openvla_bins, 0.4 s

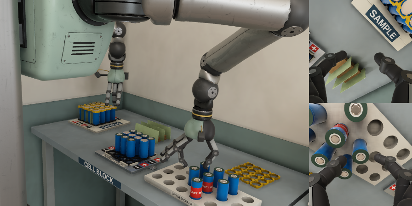R 127 186 996, -9 97 24, -100 -10 1, 46, tips 0 -33 144, 23 102 129, 0 31 147, -23 102 129. L -175 -11 1458, -5 97 25, 3 -24 97, 46, tips 0 33 144, 23 -103 129, 0 -31 146, -23 -102 129. Base. Camera 511, 5 -97 -25

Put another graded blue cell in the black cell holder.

128 130 128 128 128 128 91 128 130 128 128 128 128 128 126 128 128 128 128 128 128 128 128 128 128 94 128 128 128 128 128 128 128 128 128 128 128 128 128 128 128
